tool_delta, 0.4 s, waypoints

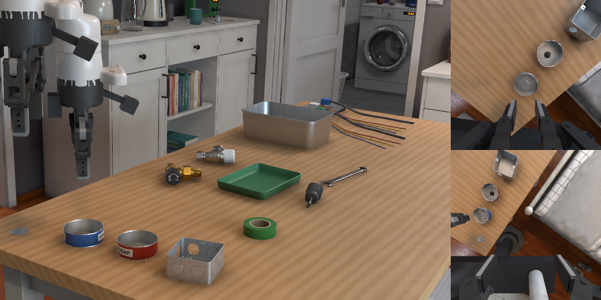R -262 231 891, 0 100 0, 7 0 -100, 85. L -232 356 1093, 0 100 0, 24 0 -97, 30. Camera 501, 1 29 96, 100 -4 0

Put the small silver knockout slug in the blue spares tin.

R500500500500500500501 L500500502501499499500
